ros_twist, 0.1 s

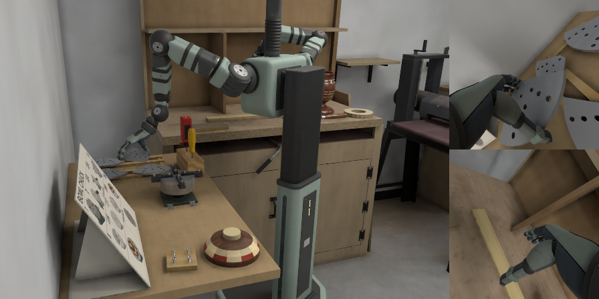R 416 -343 326, 0 -2 -100, 99 -17 1, 81, tips 13 -10 103, 18 89 104, 3 90 105, -11 90 102. L 376 463 104, 3 8 -100, -37 -92 -9, 81, tips 14 19 98, 18 -98 99, 4 -98 101, -11 -93 100. Base. Camera -915 1402 654, 62 -72 -32, -75 -66 1

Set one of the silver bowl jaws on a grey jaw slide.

right_twist: {linear: {x: 0.000, y: 0.000, z: 0.000}, angular: {x: 0.00, y: 0.00, z: 0.00}}
right_gripper: {position: 0.081}
right_thumb: {thumb_x: 0.000, thumb_y: 0.000, thumb_z: 0.000}
right_index: {index_x: 0.000, index_y: 0.000, index_z: 0.000}
right_middle: {middle_x: 0.000, middle_y: 0.000, middle_z: 0.000}
right_ring: {ring_x: 0.000, ring_y: 0.000, ring_z: 0.000}
left_twist: {linear: {x: -0.152, y: 0.033, z: 0.042}, angular: {x: 0.02, y: 0.00, z: 1.08}}
left_gripper: {position: 0.081}
left_thumb: {thumb_x: 0.000, thumb_y: 0.000, thumb_z: 0.000}
left_index: {index_x: 0.000, index_y: 0.000, index_z: 0.000}
left_middle: {middle_x: 0.000, middle_y: 0.000, middle_z: 0.000}
left_ring: {ring_x: 0.000, ring_y: 0.000, ring_z: 0.000}
cmd_vel: {linear: {x: 0.000, y: 0.000}, angular: {z: 0.00}}
